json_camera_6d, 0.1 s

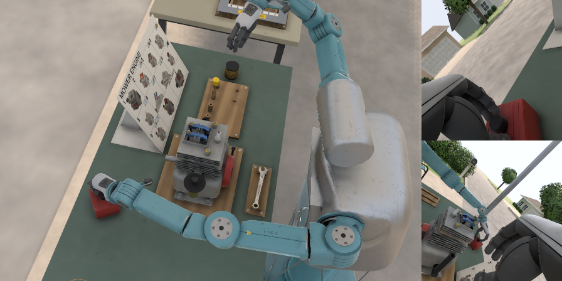R 88 -306 1517, -29 75 59, -53 39 -76, 31, tips 15 24 124, 21 70 125, 4 70 125. L -339 170 1491, -22 48 85, 77 62 -16, 32, tips 15 -21 124, 21 -68 125, 4 -68 125. Base. Camera 2169, 9 -58 -81
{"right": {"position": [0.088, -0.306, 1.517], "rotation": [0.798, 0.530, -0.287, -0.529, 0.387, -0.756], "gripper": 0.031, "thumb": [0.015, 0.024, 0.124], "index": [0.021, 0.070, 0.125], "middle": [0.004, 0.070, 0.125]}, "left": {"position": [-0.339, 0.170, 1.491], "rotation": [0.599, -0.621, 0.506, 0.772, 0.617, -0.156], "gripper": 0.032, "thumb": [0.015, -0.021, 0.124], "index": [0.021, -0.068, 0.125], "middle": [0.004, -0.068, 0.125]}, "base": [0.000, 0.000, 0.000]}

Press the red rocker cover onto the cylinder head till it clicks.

{"right": {"position": [0.087, -0.306, 1.517], "rotation": [0.798, 0.530, -0.287, -0.529, 0.387, -0.755], "gripper": 0.031, "thumb": [0.015, 0.023, 0.124], "index": [0.021, 0.070, 0.125], "middle": [0.004, 0.070, 0.125]}, "left": {"position": [-0.340, 0.172, 1.495], "rotation": [0.598, -0.621, 0.507, 0.771, 0.619, -0.152], "gripper": 0.015, "thumb": [0.015, -0.025, 0.124], "index": [0.021, -0.063, 0.125], "middle": [0.004, -0.063, 0.125]}, "base": [0.000, 0.000, 0.000]}
